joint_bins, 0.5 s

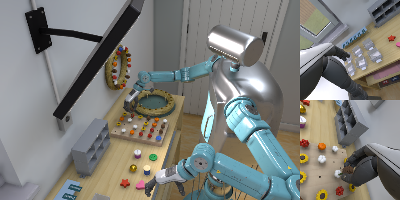R joints 40 41 -34 86 62 -62 -18, 546 -269 99, 1 0 -100, 79 61 1, 17, tips 15 30 124, 24 61 125, 7 63 125. L joints -62 65 77 135 76 -69 22, 323 441 273, 0 0 -100, -100 0 0, 96, tips 15 12 123, 21 -106 124, 4 -106 125. Torso joints 382. Base. Camera 333 990 1026, 6 -83 -56, -100 -7 -1

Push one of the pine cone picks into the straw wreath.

77 187 160 149 161 154 128 6 128 128 128 128 128 128 128 128 128 128 128 128 128 128 128 128 255 128 128 128 128 128 128 128 128 128 128 128 128 128
